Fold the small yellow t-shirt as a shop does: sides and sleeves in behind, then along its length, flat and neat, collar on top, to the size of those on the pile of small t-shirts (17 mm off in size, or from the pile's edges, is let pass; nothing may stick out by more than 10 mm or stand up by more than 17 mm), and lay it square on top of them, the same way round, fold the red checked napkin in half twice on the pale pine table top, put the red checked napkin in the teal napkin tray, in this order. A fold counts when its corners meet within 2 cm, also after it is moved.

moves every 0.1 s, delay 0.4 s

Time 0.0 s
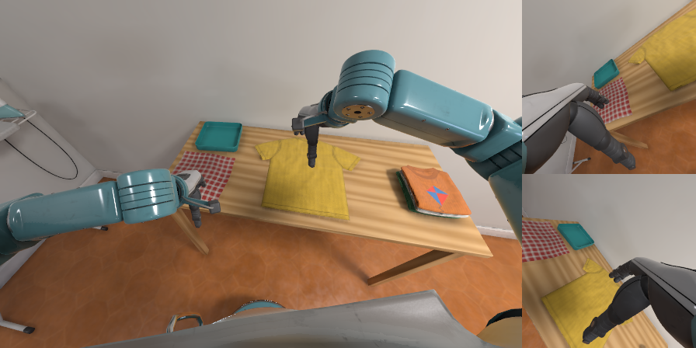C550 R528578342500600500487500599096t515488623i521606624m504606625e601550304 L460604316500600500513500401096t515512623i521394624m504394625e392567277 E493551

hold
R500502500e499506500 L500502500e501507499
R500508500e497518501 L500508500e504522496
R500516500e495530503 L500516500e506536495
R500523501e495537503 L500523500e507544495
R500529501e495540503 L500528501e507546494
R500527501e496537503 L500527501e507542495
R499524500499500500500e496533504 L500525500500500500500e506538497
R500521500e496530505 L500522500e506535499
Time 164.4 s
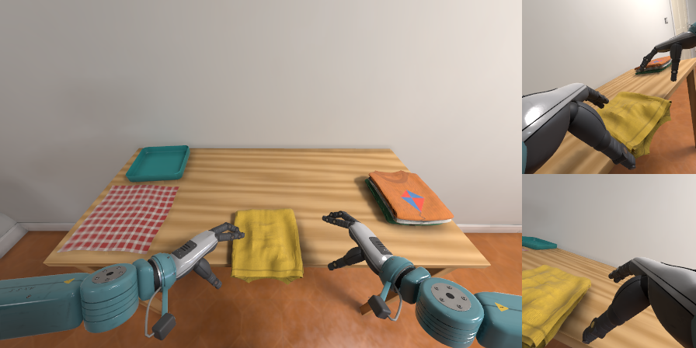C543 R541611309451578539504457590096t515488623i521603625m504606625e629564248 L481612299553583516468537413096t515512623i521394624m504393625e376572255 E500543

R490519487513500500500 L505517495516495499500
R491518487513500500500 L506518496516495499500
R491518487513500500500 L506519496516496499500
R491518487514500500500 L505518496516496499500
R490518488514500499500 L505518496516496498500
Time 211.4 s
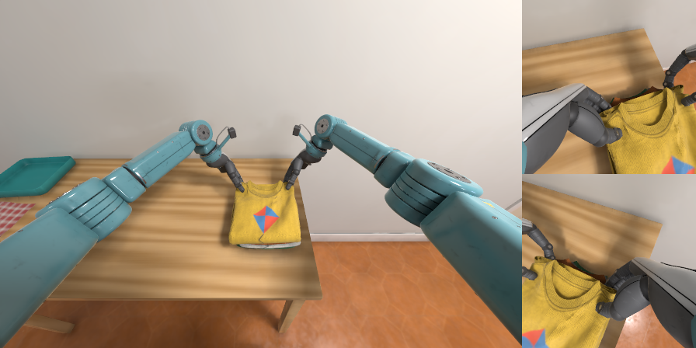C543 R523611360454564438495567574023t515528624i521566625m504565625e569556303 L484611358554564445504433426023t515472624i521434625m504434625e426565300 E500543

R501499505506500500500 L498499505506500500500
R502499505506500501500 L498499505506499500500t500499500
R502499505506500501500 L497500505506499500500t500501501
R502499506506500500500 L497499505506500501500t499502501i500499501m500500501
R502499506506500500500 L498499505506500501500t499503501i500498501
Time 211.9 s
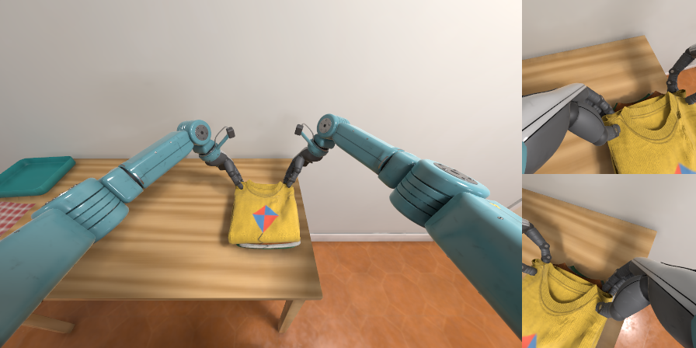C543 R524611363453568444495562579023t515528624i521566625m504565625e572557303 L483611361553569450505439421011t516464622i521439624m504437624e424565300 E500543

R501499505506500501500e510498498 L498499506506500500500
R502497505506500501500 L497498505506500500500e493498499
R502493504506500501500 L498493504506500500500
R501490503507500500500 L499489503506500500500t500501501
R502490503507500500500 L499489502506500501500t500504501i500498500m500498500
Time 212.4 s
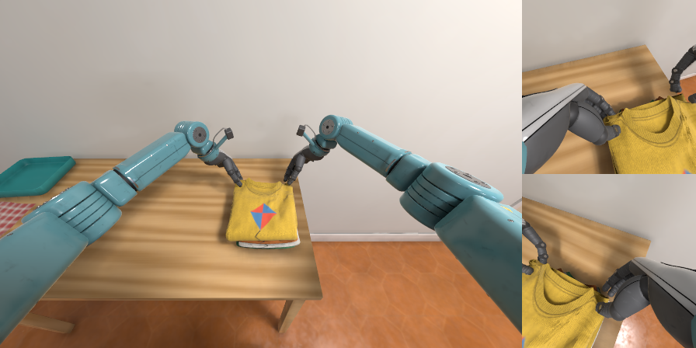C543 R525611366453574452494552585023t515528624i521565625m504565625e577557302 L482611364553575459506449414015t515467623i521437625m504437625e421566299 E500543

R502489504506500501500 L498489503506500501500
R501489503506500501500 L498490503506500500500t500503500
R501486501507501501500 L499487501508500500500
R500481497510500501500 L500482497510500501500
R500477494512500501500 L502477493511500501500
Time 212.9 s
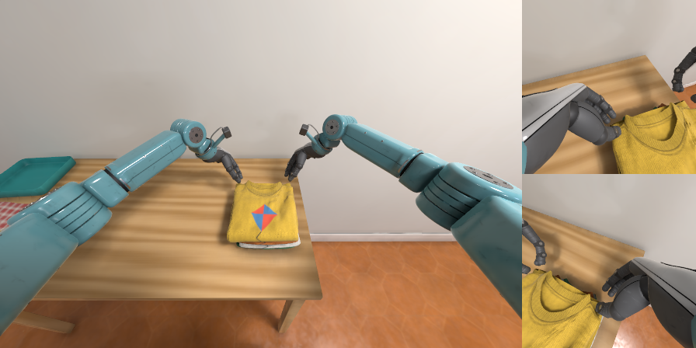C543 R526607369453578460494542590023t515528624i521565625m504565625e583556300 L481607366552579467506458410018t515469624i521436625m504436625e417565298 E500543

R499476492512500501500 L502475492512500500500
R499481493509500501500 L501481494509500500500
L500491497
L501498499501500500500
hold
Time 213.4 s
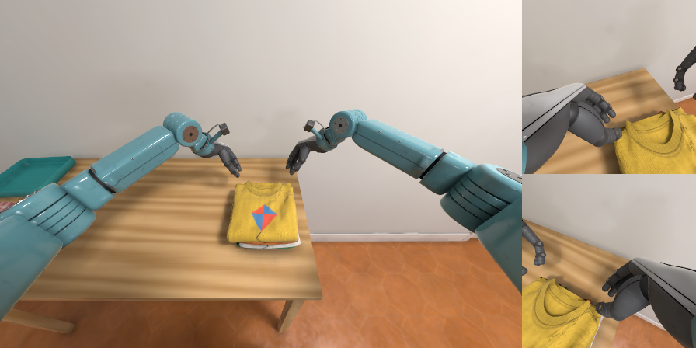C543 R526598368451583474494526596023t515528624i521565625m504565625e594554296 L481598365551584481507474404022t515471624i521435625m504435625e410564295 E500543

R500500500
R500499498t500497500i500503500m500503500 L499500498500500501500t500503500i500497500m500497500
R500498492497501499500t500491500i500509500m500509500 L495501488502501507500t500509500i500491500m500491500
R500497485495501498500t500486500i500514500m500514500 L492502476503502513500t500514500i500486500m500486500
R499496481494501497500t500484500i500516500m500516500 L490503468504502516500e485493495
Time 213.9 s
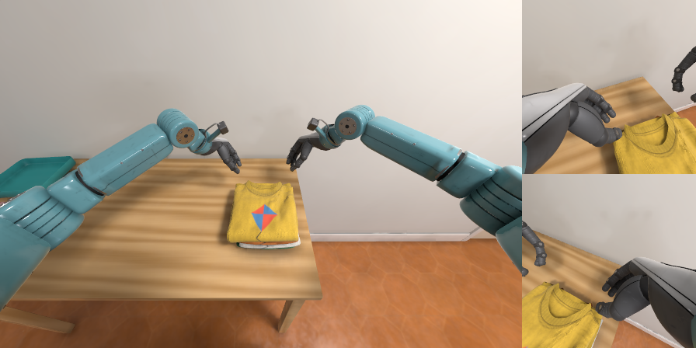C543 R526594367451584479493520598023t515528624i521565625m504565625e596554295 L481594364551585486507480402022t515471624i521435625m504435625e408564295 E500543

R499496480493501497500 L490503467505501516500e486492495
R499496480493501498500 L490503468505501516500
R499496480494501498500 L490503469504502516500
R499496481494501498500 L493508469503501513500
R498496481494500497500e503492500 L496512469502499510500
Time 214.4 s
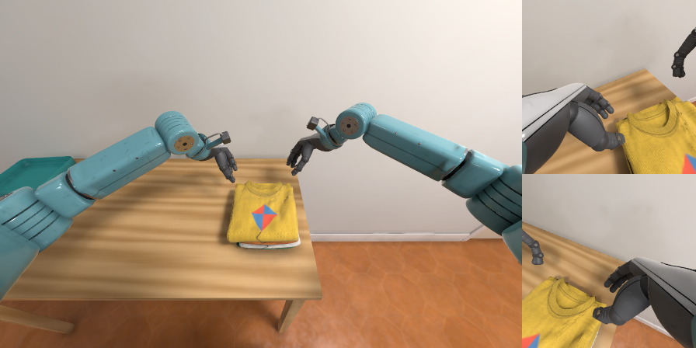C543 R525593361453584474496527596053t515513624i521581626m504581625e598552295 L477596354535593490508487401048t515484624i521422625m504422625e402562292 E500543

R497496481495500497500 L497514469501498509500
R497496481495500497500 L497514470501498509500
R498496481495500497500 L497514470502499508500
R498497482495500497500 L497514471502499508500
R498498486496500498500 L498516482
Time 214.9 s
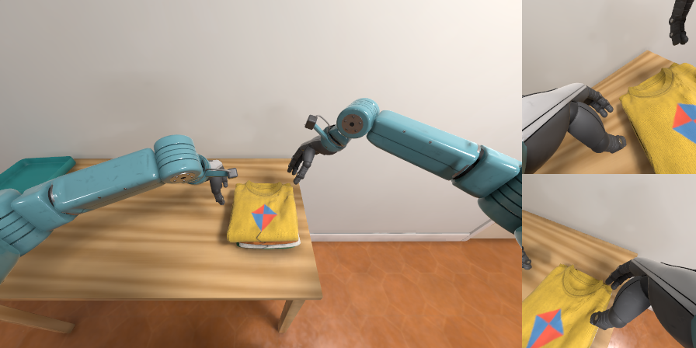C543 R525591350456583466498538593060t515509624i521584625m504584625e600549294 L472600338512599497510496401050t515486624i521421625m504420625e400562290 E500543

R498499490498499498500 L500517493e501505498
R499500492498499498500 L501519499
R498500492 L500518500
R498500492498499499500 L500518499
R499500493 L500517499
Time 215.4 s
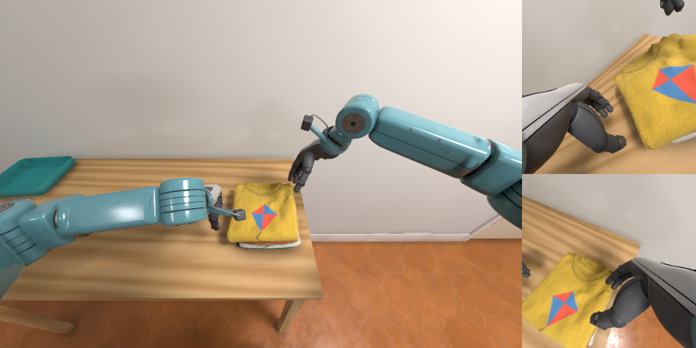C543 R524589340460582459501545589060t515509624i521584625m504584625e601548293 L470608325500600500512500401050t515486624i521421625m504420625e401567289 E500543

R499500496499499499500 L501511500
L501504500
hold
hold
L502500501
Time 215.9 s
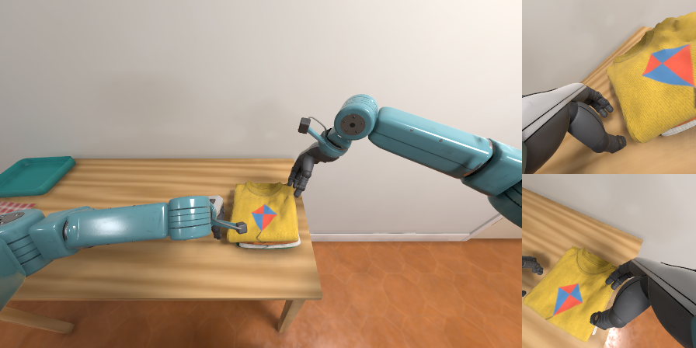C543 R523589337462582457500547588060t515509624i521584625m504584625e601547293 L470616325500600500512500401050t515486624i521421625m504420625e401570287 E500543

L503500503
L505500504
L505500504
L504500502
L503499501
L503499500
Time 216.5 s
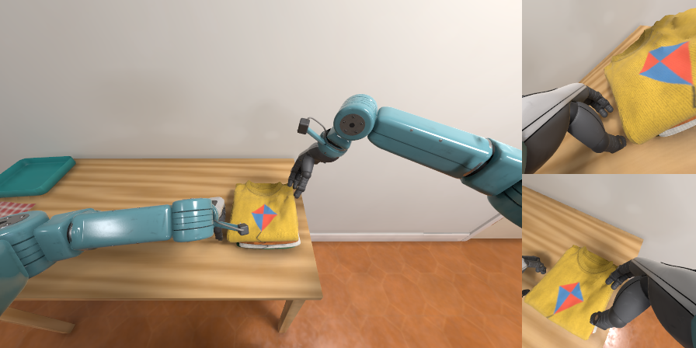C543 R523589337463582456500547588060t515509624i521584625m504584625e601547294 L472617326500600500512500401050t515486624i521421625m504420625e402571288 E500543

L503500500
L503500500
L503500500
L503500500
L503500500
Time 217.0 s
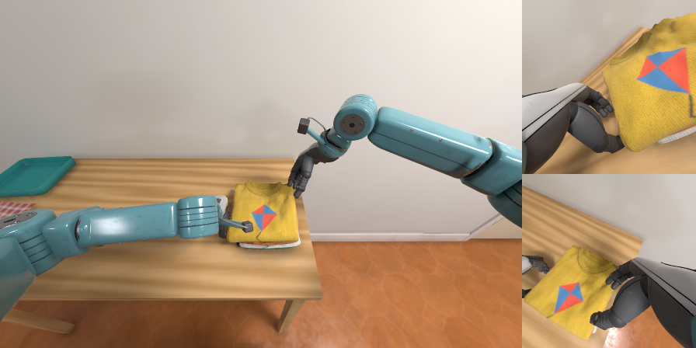C543 R523589337463582456500547588060t515509624i521584625m504584625e601547294 L474617326500600500512500401050t515486624i521421625m504420625e404571289 E500543

L503501500
L503501500
L503500500
L503500500
hold
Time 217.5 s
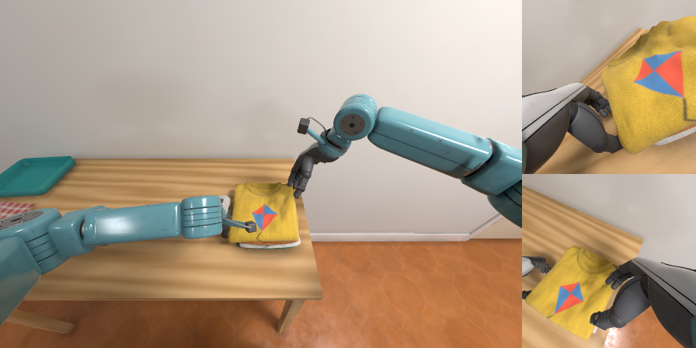C543 R523589337463582456500547588060t515509624i521584625m504584625e601547294 L475617326500600500512500401050t515486624i521421625m504420625e406571290 E500543

hold
hold
R497504496505499497500
R494508493510498494500
R492511491512498492500
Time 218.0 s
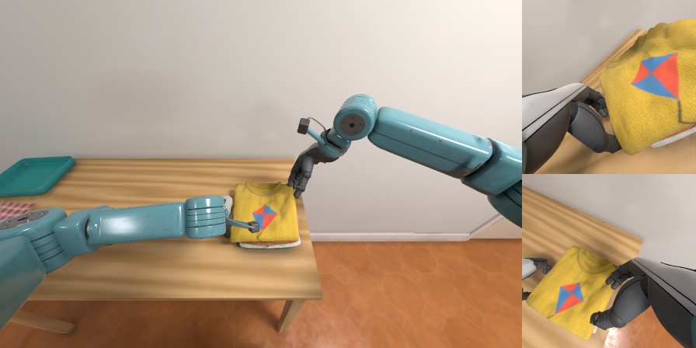C543 R523589337463582456500547588060t515509624i521584625m504584625e601547294 L476617326500600500512500401050t515486624i521421625m504420625e407572290 E500543

R492511491512498492500
R492512491512498492500
R492511491512497492500
R492511490511497492500
R492511491511498492500e489500506
